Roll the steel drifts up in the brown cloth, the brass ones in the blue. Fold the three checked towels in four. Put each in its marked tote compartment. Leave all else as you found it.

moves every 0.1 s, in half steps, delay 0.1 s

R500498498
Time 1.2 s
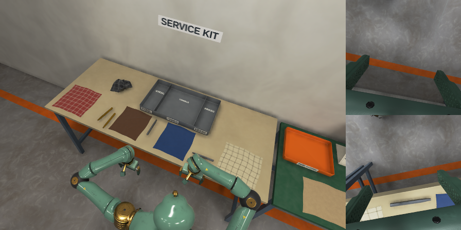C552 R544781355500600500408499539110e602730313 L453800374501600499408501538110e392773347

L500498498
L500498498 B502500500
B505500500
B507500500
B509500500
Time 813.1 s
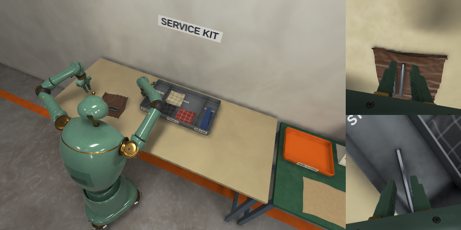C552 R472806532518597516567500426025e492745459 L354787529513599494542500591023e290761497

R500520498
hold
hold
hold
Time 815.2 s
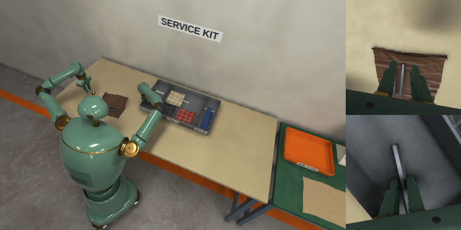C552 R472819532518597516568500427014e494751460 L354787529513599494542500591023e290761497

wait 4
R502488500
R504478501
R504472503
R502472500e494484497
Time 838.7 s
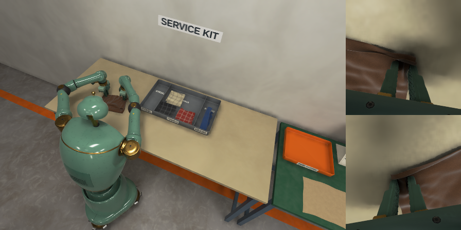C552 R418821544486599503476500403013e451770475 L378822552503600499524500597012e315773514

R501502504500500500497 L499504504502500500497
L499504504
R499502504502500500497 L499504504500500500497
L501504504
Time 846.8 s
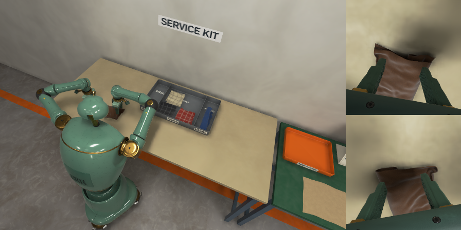C552 R414809502493600502476500403059e481751466 L362810514510599497524501597058e288768497

R500500500
hold
R501504506498500498500 L505504507502500500500
R503512521499500496500 L515512521503500505500
R503518531499500494500 L519520531503500509504
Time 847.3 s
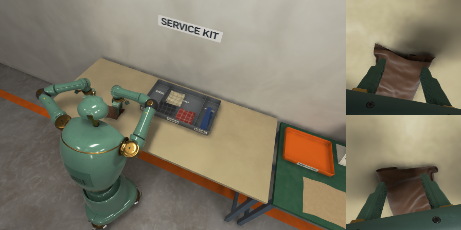C552 R414809502494600501476500403059e481751467 L362810514510599498524500597058e288768497

R505520533499500492500 L523520534502500511500
R504518525 L516518527
R502520511501500496500 L508520511501500504500
R500520502 L502520500
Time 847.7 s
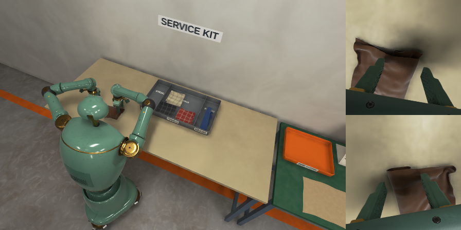C552 R415814509498600500476500403059e476754469 L366814521504600499524500597062e295769503

R498518500 L500520498502500502500
R498520498 L498520500502500502500e500500500
R498520498500500498500 L500520500501500504500
R500514498 L500516498
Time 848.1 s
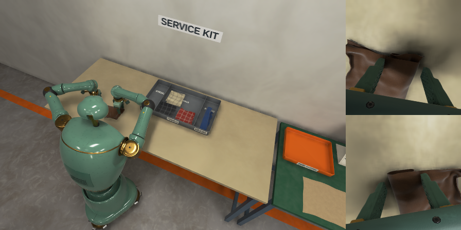C552 R415818509499600500476500403059e476756470 L367819522501600499524500597062e296770504

R500506500
hold
hold
R500500498500500500491 L500500498502500500490
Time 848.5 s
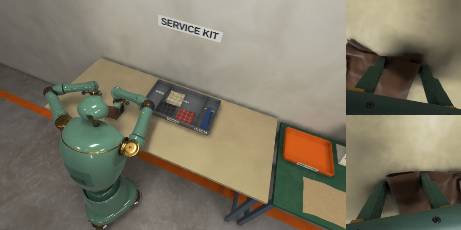C552 R415821509500600500476500403059e475758470 L367821521500600499524501597062e297770504

hold
hold
hold
R500498500500500500490 L500500500500500500490
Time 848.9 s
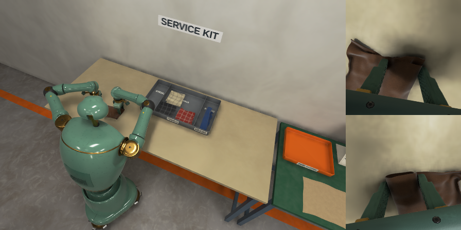C552 R415821509500600500476500403050e475758470 L367821521500600500524500597052e297770504

R500498500500500500490
hold
hold
R498500498500500500492 L498500498500500498490
hold
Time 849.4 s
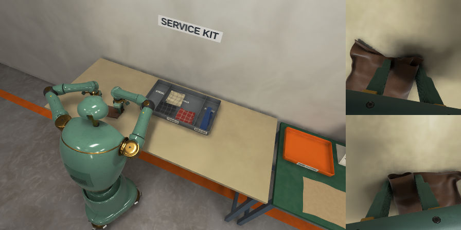C552 R415821509500600500476500403040e475758470 L367821521499600500524500597042e297770504

hold
R500498500 L500500500
hold
hold
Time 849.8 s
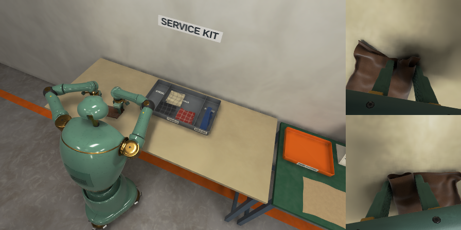C552 R415821509500600500476500403035e475758471 L367821521500600500524500597032e296770504

hold
hold
R500500498500500500490 L500500500500500500490
R500500498500500500490 L500500500500500500490
hold
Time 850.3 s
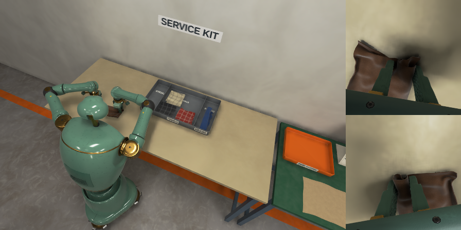C552 R415821509500600500476500403022e475758470 L367821521500600500524500597023e296770504

hold
R500498500500500500496 L500500498502500500495
hold
hold
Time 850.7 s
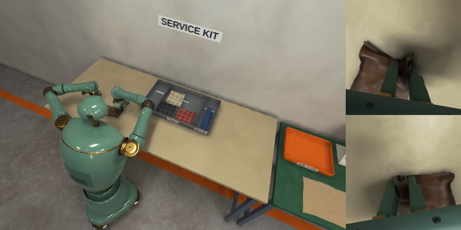C552 R415821509500600500476500403018e475758470 L367821521500600500524500597018e296770504

hold
R500500500500500500493 L500500500500500500493
hold
hold
hold
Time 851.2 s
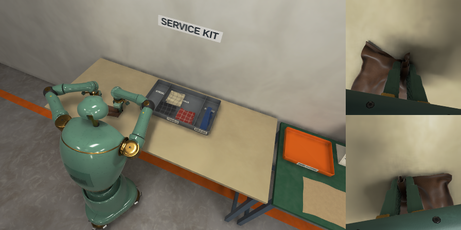C552 R415821509500600500476500403011e475758471 L367821521500600500524500597012e297770504

R500500498500500500497 L498500500500500500496
R500500500500500500497
hold
hold
L500502500500500500495
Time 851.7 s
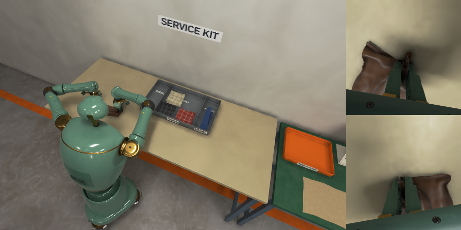C552 R415821509500600500476500403008e475758471 L367821521500600500524500597009e296770504

L500502500500500500495
hold
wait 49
R500494498500500498500 L500494498
R500488500 L500488498
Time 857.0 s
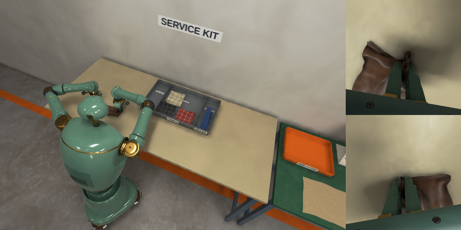C552 R415821509500600500476500403008e475758471 L367821521500600500524500597008e297770504

R498484500500500498500 L500484500
R498482500500500498500 L500484500
R500482498499500496500 L500482498
R500482498499500496500 L500480498
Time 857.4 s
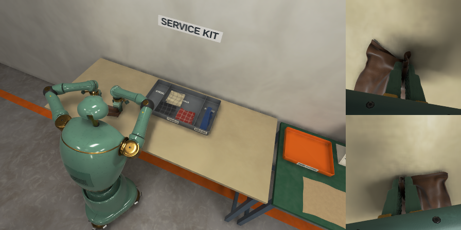C552 R415818509501600500476500403008e474756470 L367819521500600500524500597008e297769504

R498482498499500496500 L502480498
R498480500499500494500 L502480498
R498480500 L500478498
R498480500501500496500 L500480498
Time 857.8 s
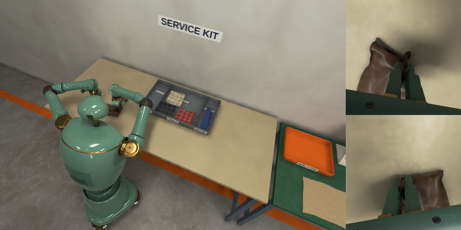C552 R415814509505600498476500403008e471753470 L367815521500600500524500597008e297767504

L500488498
R500496498
hold
L500498498
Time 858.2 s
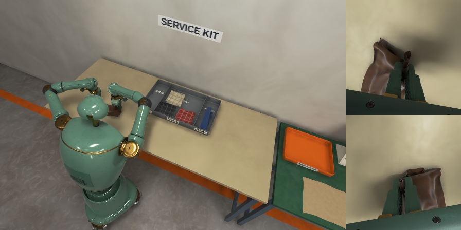C552 R414812510507600499476500403007e470751470 L367813521500600500524500597008e297766504

hold
hold
R499502494500500502500 L500504498
R500504490501500504500 L498508498
R500504490501500506500 L498510498
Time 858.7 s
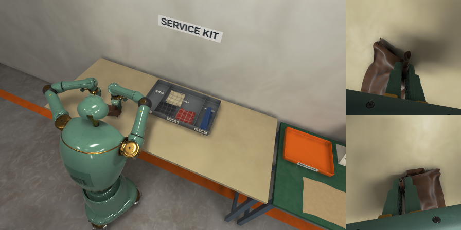C552 R414812509506600498476500403007e470751470 L367813521500600500524500597008e297766504

R498504489501500506500 L498510498
R498506489501500506500 L498512498
R498506489501500506500 L498512498
R500506488 L500510498
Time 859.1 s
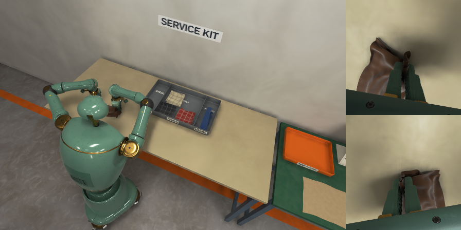C552 R414814507502600500476500403007e474752469 L367816521500600500524500597008e297767504

R500506488 L502510498
R500506488 L502510498
R500506488 L500510498
R498508488 L501510496
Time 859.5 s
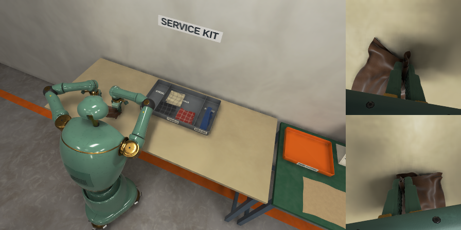C552 R414815505500600500476500403007e476753469 L367818521500600500524500597008e297769504

R498508488500500500505 L501512496500500500510
L500508498
R500502498500500500505 L500502500502500500504
R500500498
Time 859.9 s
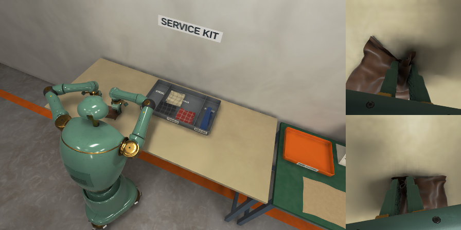C552 R414817503500600500476500403012e476754469 L367821520500600499524501597018e297770504

R500498498500500500508 L500498498500500500510
hold
R500498500500500500509 L500500498500500500510
hold
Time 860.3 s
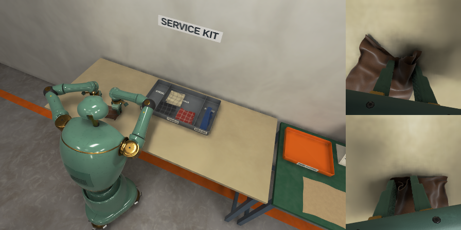C552 R414817503500600500476500403025e476754469 L367821520500600500524500597030e297770504

R500498498 L500496500
R500490498502500502500 L496486499498500498500
R502480498501500504504 L492476497499500494500
R503476496501500506500 L490472496499500494500
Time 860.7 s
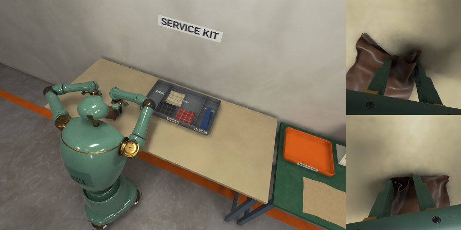C552 R414816503499600500476500403034e477753469 L367820520501600499524500597040e296769504

R503476496501500506500 L490472496499500494504
R504476499501502506500 L492472499499500494500
R504476499501500506500 L492474499499500496500
R502484498 L494484499498500498500
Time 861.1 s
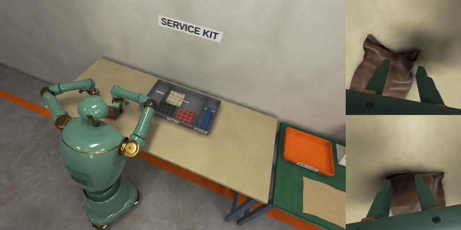C552 R415811503495600501476500403038e480752467 L365814520506600499524500597044e293768501

R502494498502500500503 L498494500
R500500500
hold
hold
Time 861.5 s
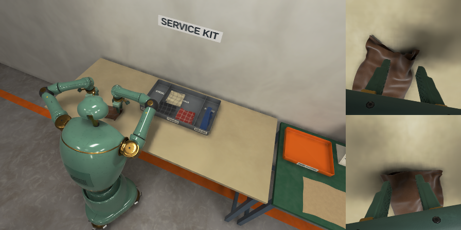C552 R415809503493600502476501403041e481751466 L365812520507600498524500597044e292768500

hold
R470500471498500498485 L493496468496500497482
R444504447499500496500 L487496441493500495500
R445512449 L485504443493500495500
R463520466500500498500 L491516456
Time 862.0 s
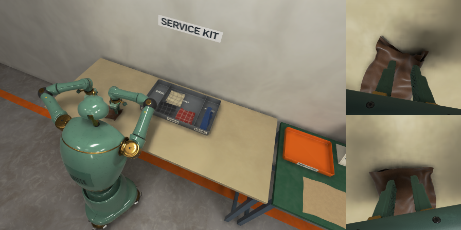C552 R409810497495600501476500403026e477749467 L363811514509600496524502597026e289768498

R474524474 L495522465496500501500
R474522474498500498500e475500506 L497518469
R483512481e483498503 L497510479
Re496496499 L497502491
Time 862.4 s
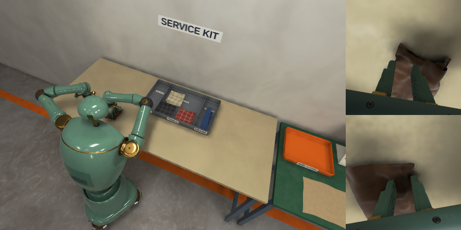C552 R402815491497600501476500403026e471749469 L362815506509599493524505597026e286770495

R500500500
hold
R500500498 L500500500
R500508498 L500508500502500502500
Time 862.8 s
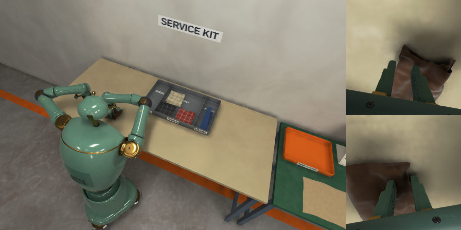C552 R401815490497600501476500403026e470748469 L361816505509599493524505597026e286770495

R500516498500500498500 L500514500
R500518498 L500518498504500503500
R500516500500500498500 L500518500503500505500
R500514498 L500514500504500503500
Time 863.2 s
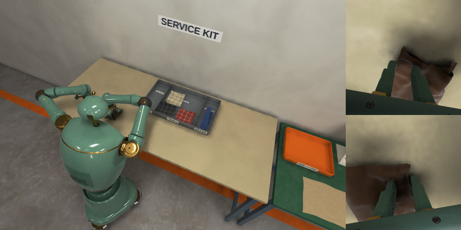C552 R401818490498600501476500403026e470750469 L361819505507600494524504597026e286771495

R500510498 L500510500
R498508498 L500508498
R498508500500500500496 L500508498502500500494
R500504498 L498506498502500500495
